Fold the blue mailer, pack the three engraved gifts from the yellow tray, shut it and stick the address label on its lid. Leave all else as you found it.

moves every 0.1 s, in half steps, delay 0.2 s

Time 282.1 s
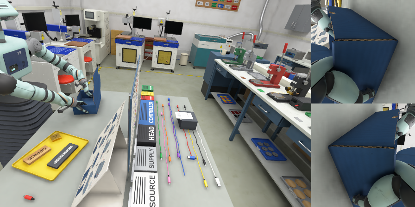C530 R397667483566575502497500600004t511529603i516545603m504547604e343588408 L389666539563576518473499596005t515468603i517452602m503451606e309637608

R475504490500512500500 L500498488499512496500t499475487m502514493
R478504493500510500500 L500498488499510496500
R480504494500508500500 L501498490501508497500
R483504497500506500500 L499498491499508498500
R489502498501504497500
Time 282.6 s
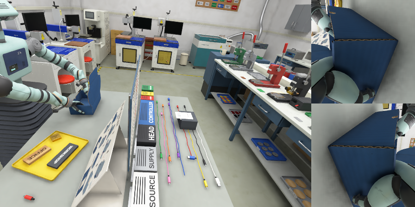C530 R392667481567574495507500600004t511529604i516545603m504547604e341589405 L389666536565575512483499598005t515468603i517452602m506451606e311635609

R491502501
hold
R494504502500500500500 L498498497
hold
hold
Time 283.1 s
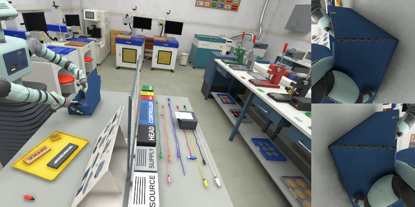C530 R390667480567574493510500599004t511529604i516545603m504547604e340589404 L389666535565575510486499599005t515468603i518452602m507451606e312634610

R497500502t504519493i501491496m500495498 L498496497t498481492i500502500m497511495
R497498502t501507498i500497499m500498499 L498494497t499493498i500501500m499504499
Rt500499500i500501500m500501500 L498492497t500501500i500499500m501500500
R497496502t500499500 L498490497m502499500
R497494502t500499500i499502500m500502500 Lt500501499i500497500m501498499
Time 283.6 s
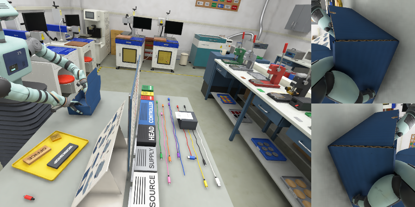C530 R390667480566574493510500599006t511528604i516546604m504548604e340589404 L389666535565575510486499599007t515470604i518452602m506451606e312634610

R494490502t500499500i499502500m500503500 L497492499t500501499i500497500m501497499
R485476503t501495499i500507500m500506500 L494486499t500506500i500492502m501492500
R473458503500502500500t502488500i501513501m500512501 L492482498t499514500i500484503m500488500
R458440499501504502500t502481500i501519502m500514501 L486478497t498522500i500478503m500486500
R451432491504508502500t502475499i501521501m500516501 L482472498t498528499i500476502m498484500
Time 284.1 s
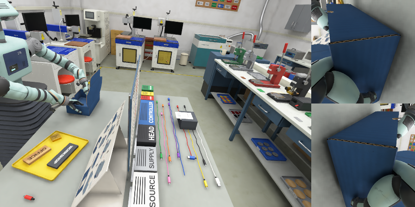C530 R388663480567574493510500599015t511524604i516551604m504552604e339587403 L389664535566575509486500599017t515475604i518446603m508445606e312633610

R466436474508520504500t502477499i501520501m500517501e476454470 L476468497t498526498i500478500m498485500
R487444458511530509500t500488500i501514500m500516500 L473468496t499515500i500484499m499485500
R502456448514534510500t500497501 L473466499498500501500t500504501m498488500
R511466445514534510500t499502501 L473464503498500504500i499499500
R513474444514534510500 L477466513496500508500i499503501
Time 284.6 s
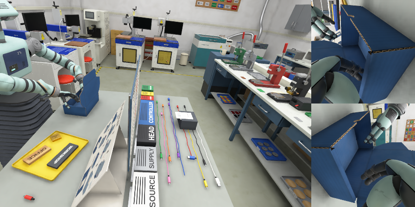C530 R380647473561578487528494596069t513496604i517579606m504577606e333576396 L383656534566575509486500599078t512508603i518413605m506422606e312632612

R514480441514534510500 L484468523492500513500i500504500
R517488439514534510500 L490472528491500515500t500499500i500503500
R518494436513534508500 L495478529491500515500
R518498436513534508500 L500482529491498515500
R519500435514534510500e476492485 L500484529491498515500
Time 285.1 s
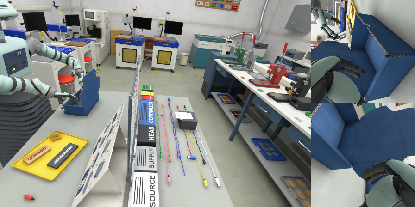C530 R384642456548586481558486580069t512498605i517580606m504580605e323572387 L379648539558581505486504599076t513505605i518417605m504416606e311624619

R518502433514534510500e482492490 L500484529491500515500
R518500433513534508500 L501484531489500517500
R518500433513534508500 L499484532490498514500
R518504433514534510500 L498486530490498514500
R521502434514534510500 L500486529491500515500
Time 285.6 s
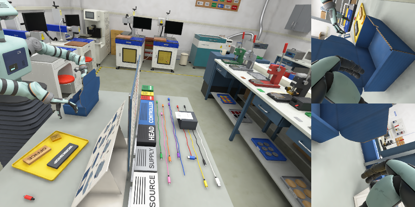C530 R389643437533592480582483555069t512498605i517580606m504580605e316570382 L379645547545589497484511598076t513505604i518417605m504416606e309615625

R521500434513534508500 L503486529491500515500
R518500433513534508500 L501484531491498515500
R518500433514534510500 L500484529491498515500
R518500433514532510500 L500484529491500515500
R518502433511532509500 L501486531491500515500
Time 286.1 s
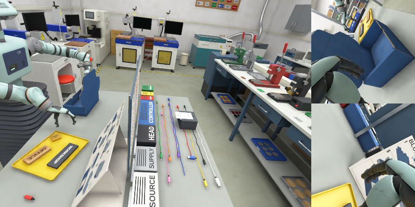C530 R394645419518597484596486523069t512498605i517580606m504580605e312570380 L379641555532594490480517597076t513505604i518417605m504416606e307609629

R518502433511534509500e509496506 L501486531491498515500
R520502432513534508500e513494508 L499486532491498515500
R520510432513534508500 L499486532490500514500
R518522436513532508500 L500484529490500514500
R511548452509524506500 L500486529491498515500
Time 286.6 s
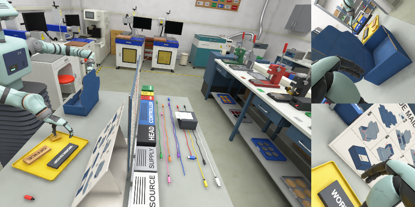C530 R400647398504600495599496487069t512498605i517580606m504580605e313569381 L379638564516597480476523594076t513505604i518417605m504416606e306606631

R505562471505514504500 L499486527493498514500
R501542487501506502500 L499490517
L499494506499500503500
hold
hold
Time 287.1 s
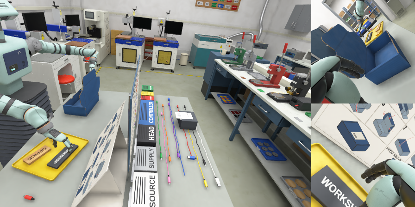C530 R402658391499600500597501474069t512498605i517580606m504580605e318574383 L379635569507597475473526593076t513505604i518417605m504416606e306604631

hold
hold
R499498498
L497498499
R497496499
hold
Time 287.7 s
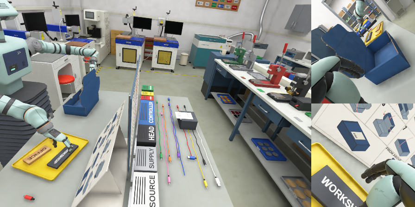C530 R402658390500600500597500475069t512498605i517580606m504580605e318574383 L379635569507597476473525593076t513505604i518417605m504416606e306604631

hold
hold
R497524502
R495550503
R497548502
R498534501
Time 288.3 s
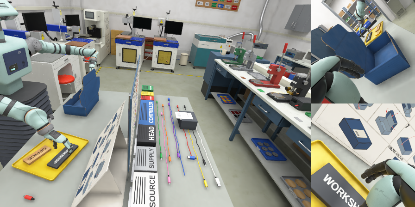C530 R401662391500600500597500474069t512498605i517580606m504580605e318576383 L379635569507597476473525593076t513505604i518417605m504416606e306604631

R498516501
hold
hold
R497498499
R497498499t500502500i500499500m500497500
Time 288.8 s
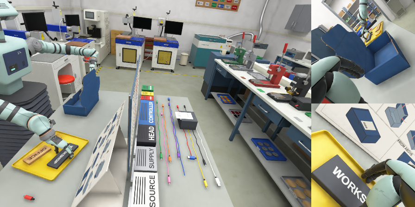C530 R401669391500600500597500475069t512498605i517580606m504580605e320581384 L379635569507597476473525593076t513505604i518417605m504416606e306604631

Rt500505500i500496500m500495500
hold
Rt500504500i500497500m500495500
Rt500504500i500496500m500495500
Rt500504500m500495500
Rt500504500i500496500m500495500
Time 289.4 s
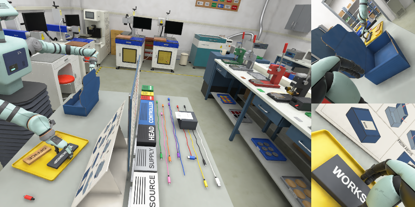C530 R401669391500600500597500475058t513504605i517576606m504573605e320581384 L379635569507597476473525593076t513505604i518417605m504416606e306604631

Rt500499500i500496500m500495500
Rm500498500
R498496501502500499500i500496500m499500500
Ri500496500m500501500
Ri500496500
Rt500504500i500498500m500498500
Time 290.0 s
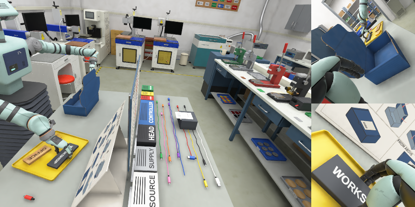C530 R401669391500600500597500475054t513503605i517570606m504570605e320581384 L379635569507597476473525593076t513505604i518417605m504416606e306604631

Rt501512500i500494499m500495499
Rt501520499i500489499m500493499
Rt501521498i500487498m500493498
Rt501522498i500486498m500492499
hold
Rm500492499
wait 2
R497468502
R498436504
R497412517500498500500e484450494
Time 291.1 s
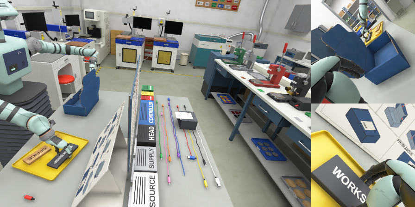C530 R401668391500600500597500475049t513506605i518568605m503568605e320581384 L379635569507597476473525593076t513505604i518417605m504416606e306604631

R493402533500494500500e484450498
R484416559500492500500e481460496
R475442581500494500500e491472501 L497498502
R468466593500494500500
R462484602501492502500
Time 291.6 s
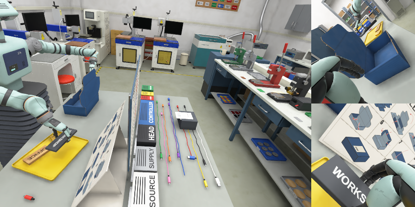C530 R399647400501600500598499478049t513506605i518568605m503568605e315569382 L379635569507597476473525593076t513505604i518417605m504416606e306604631

R461492605501492502500
R460494603502494499500
R460494603502494499500
R458494604501492502500
R459494601501492502500e546496537
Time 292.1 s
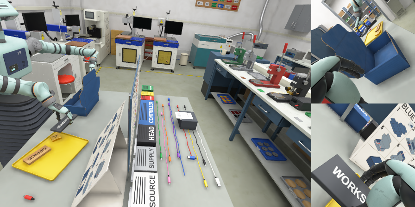C530 R390645428501600500599499484049t513506605i518568605m503568605e317567384 L379635569507597476473525593076t513505604i518417605m504416606e306604631

R459496601500494500500
R461496600500494500500
R463494601501494502500
R470494604501494502500
R481496606500494500500
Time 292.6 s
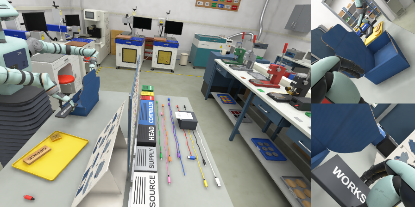C530 R380644456501600500600499490049t513506605i518568605m503568605e330567394 L379635569507597476473525593076t513505604i518417605m504416606e306604631

R495496606e559502593
R506496604e552504600
R512496605e543506601
R515500603e534510600
R512510595e526522591
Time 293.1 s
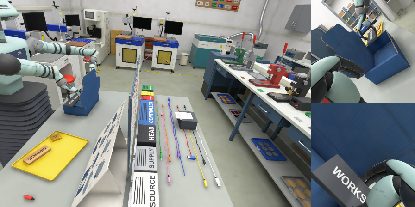C530 R378644486500600500600500493049t513506605i518568605m503568605e346568417 L379636570507597476473525593076t513505604i518417605m504416606e306604631

R508520581e518530579
R504514546e508518545
hold
hold
hold
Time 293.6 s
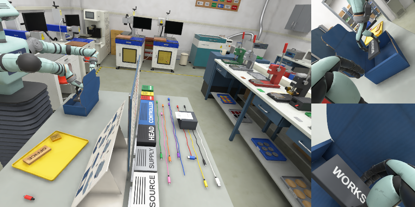C530 R382648507500600500600500493049t513506605i518568605m503568605e353573440 L379636570507597475473526593076t513505604i518417605m504416606e306604631

hold
hold
hold
hold
R499494496
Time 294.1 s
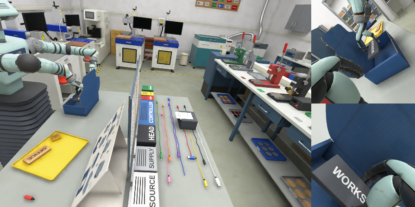C530 R382648506501600500600500494049t513506605i518568605m503568605e353573439 L379636570507597475473525593076t513505604i518417605m504416606e306604631

hold
hold
hold
R497532499
R497568499
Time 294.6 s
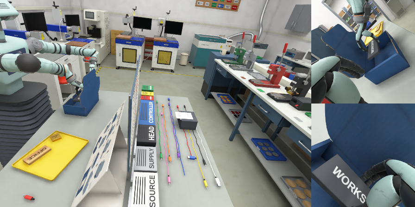C530 R382648506501600500600499494049t513506605i518568605m503568605e353573439 L379635570507597475473525593076t513505604i518417605m504416606e306604631

R499578498
R499570498
R496550498
R496528498
R496510498
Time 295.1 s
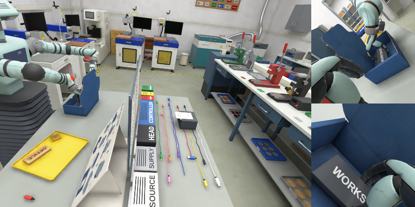C530 R382667506500600500600500494049t513506605i518568605m503568605e353587442 L379636570507597476473525593076t513505604i518417605m504416606e306604631

hold
hold
hold
R499498498t501511499i499493499m500496499
Rt499500500i500499500m500499500
Rt500499500i500501500m500501500
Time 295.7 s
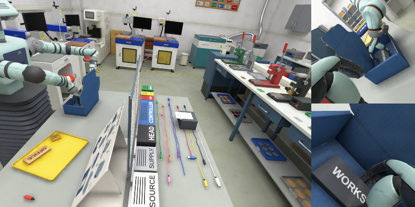C530 R382669506501600500600499494050t513505605i518568605m503568605e353589442 L379636570507597475473525593076t513505604i518417605m504416606e306604631

R496496498t500499500i500502500m500502500
Rt500499500i500502500m500503500
Rt500498500i500503500m500503500
Rt500494500i500509500m500508500
Rt500496500i500508500
Rt500499500i500505500
hold
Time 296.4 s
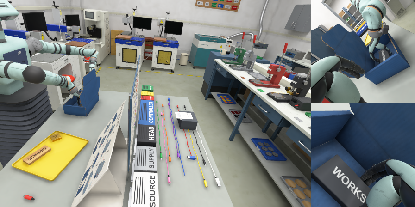C530 R382669506501600500600499494059t512501605i518573606m503573606e353588442 L379635570507597475473525593076t513505604i518417605m504416606e306604631

R499474498
R499436498e502452492
R498408497e500432488
R495400496e496430486
R491412475500502500500e491438472
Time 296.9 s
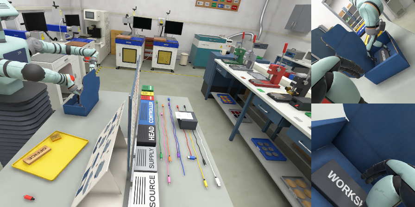C530 R382663506501600500600499494066t512500605i518578606m503578605e353584441 L379636570507597475473525593076t513505604i518417605m504416606e306604631

R488436441500506500500
R483460413500508500500
R480478396499510503500
R478488390499510503500
R478494390498510501500
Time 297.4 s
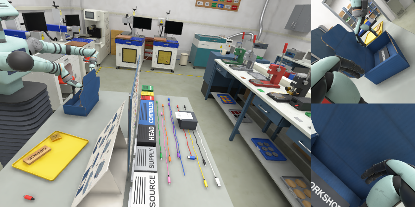C530 R380643495502600501600498490065t512500605i518578606m503578605e350568428 L379636570507597475473526593076t513505604i518417605m504416606e306604631

R482496392498510501500
R483496391498510501500
R485500390498510501500
R490504390498510501500e432500422
R495506391500510500500e428496430
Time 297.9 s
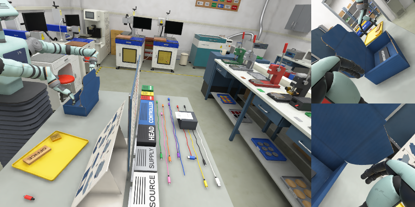C530 R374641465501600501598499481065t512500605i518578606m503578605e337566403 L379635570507597475473526593076t513505604i518417605m504416606e306604631

R496506392500510500500
R496506392498510501500
R496506392498510501500
R498506391500510500500
R498506391500510500500
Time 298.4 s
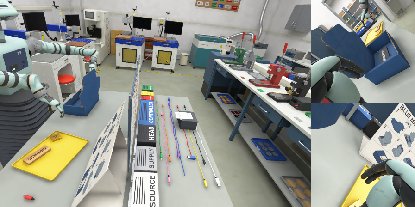C530 R373643435500600501596500472065t512500605i518578606m503578605e316565384 L379635569507597475473525593076t513505604i518417605m504416606e306604631

R496506392500510500500
R497506394499508498500
R497510397499508498500
R497520404500510500500
R497538423
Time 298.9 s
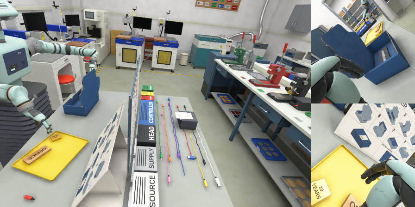C530 R372646405501600501593500464065t512500605i518578606m503578605e296565376 L379635569507597476473525593076t513505604i518417605m504416606e306604631

R498558453497504499500
R498554479
R499526496
hold
R497496502500500500500
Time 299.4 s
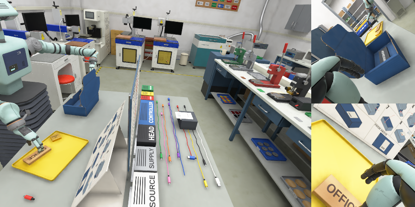C530 R372658388500600500591500459065t512500605i518578606m503578605e295568375 L379635569507597476473525593076t513505604i518417605m504416606e306604631

hold
R498496501
R499510503t500502500e515500505
R499534503500496500500t500507501i500496501m500498500
R499544503t500502500i500499500m500499500
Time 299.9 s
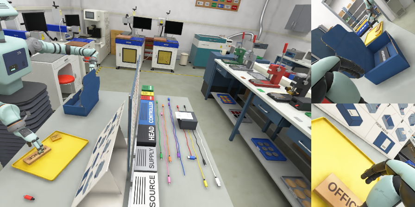C530 R371659388500600500591500459065t512500605i518578606m503578605e296569375 L379635569507597476473525593076t513505604i518417605m504416606e306604631

R497540502t500507500i500496500m500497499
R496524501t500498499i500502499m500500499
Ri500501500m500501500
R498498501i500502500m500501501
Rt500498500
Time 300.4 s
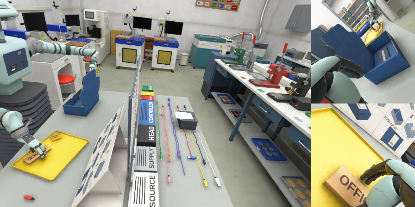C530 R371669388500600500592500461057t513506605i518575606m503576605e301572376 L379635569507597476473525593076t513505604i518417605m504416606e306604631

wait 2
Rt500504500i500499499m500498499
Rt500506500i500496500m500495500
Ri500496500m500495500
Rt500505500i500494500m500495500
Rt500505500m500495500
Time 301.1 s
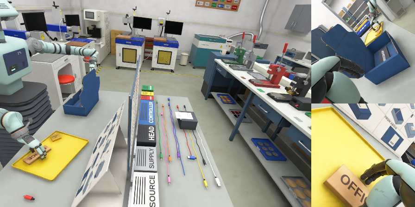C530 R371669388500600500592500461058t512504604i518576605m503575605e301572376 L379635569507597476473525593076t513505604i518417605m504416606e306604631

Rt500505500i500495500m500495500
Rt500505500i500495500m500495500
Rt500504500i500495500m500495500
Rt500499500i500495500m500498500
Rt500503500i500498500
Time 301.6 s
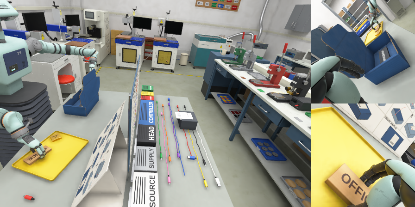C530 R371669388500600500592500461044t512511604i517568605m503568605e301572376 L379635569507597476473525593076t513505604i518417605m504416606e306604631

Rt501512499i500494499m500497499
Rt502521496i500490498m500495498
Rt502522496i500488498m500494498
Rt501522495i500486497m500492498
Rt501521496i500486498
hold
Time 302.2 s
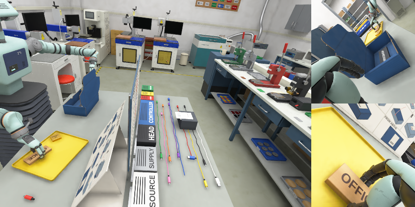C530 R371669388500600500592500461040t513513604i518566605m503566605e301572376 L379635569507597476473525593076t513505604i518417605m504416606e306604631

hold
hold
hold
R497496502
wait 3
R498468501
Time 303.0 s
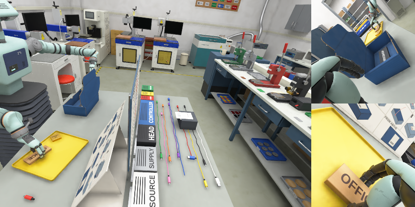C530 R371669389500600500592500461039t513513605i518565605m503566605e301572376 L379635569507597476473525593076t513505604i518417605m504416606e306604631

R498438504500498500500
R498416516500494500500
R499408532500490500500
R498422559500488500500
R500444584500488500500
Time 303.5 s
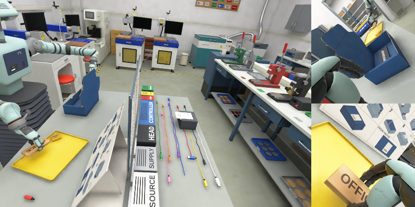C530 R372655391500600500593500464039t512513605i518565605m503566605e295568375 L379635569507597476473525593076t513505604i518417605m504416606e306604631

R502470597498488501500
R502488604499488503500e556498516
R503494606501488502500e568498523
R501496607502490499500e574500528
R499496608502490499500
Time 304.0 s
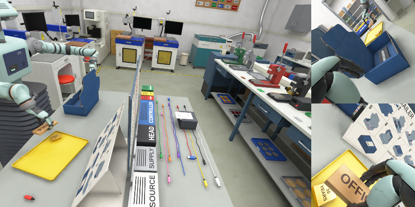C530 R373645415500600499597500474039t512513605i518565605m503566605e299565377 L379635569507597476473525593076t513505604i518417605m504416606e306604631

R501496607500488500500
R500496605500488500500
R500496605502488499500
R503496606502488499500e576506565
R503496606501490502500e577502576
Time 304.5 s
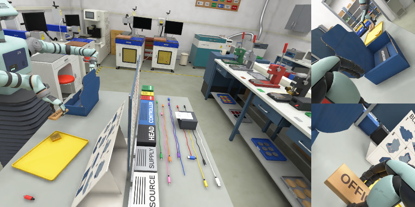C530 R374644445500600499599500485039t512513605i518565605m503566605e321566387 L379635569507597476473525593076t513505604i518417605m504416606e306604631

R503496606501492502500e570504581
R507496605502492499500e563502588
R510498606
R513498604502496499500
R514500601
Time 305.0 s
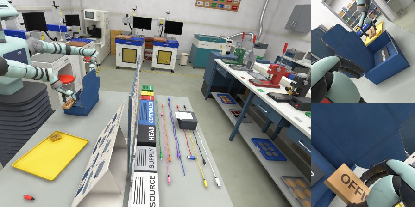C530 R376644475500600500600500493039t512513605i518565605m503566605e341567408 L379635570507597476473525593076t513505604i518417605m504416606e306604631

R515502600
R514512594t503521495i499486497m500492499
R509522580
R503516544
R499504510
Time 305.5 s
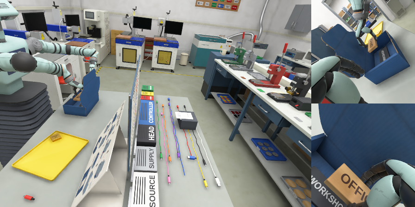C530 R381647503499600500600500494039t513513605i518565605m503566605e352571434 L379636570507597476473525593076t513505604i518417605m504416606e306604631

hold
hold
hold
hold
Rt500521495
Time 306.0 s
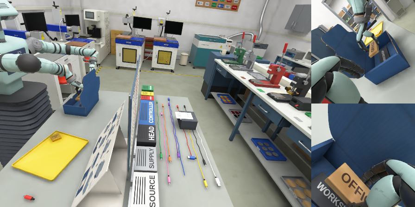C530 R381649506500600500600500494039t514513604i518565605m503565605e353573440 L379635569507597476473525593076t513505604i518417605m504416606e306604631

R499496496
hold
hold
hold
hold
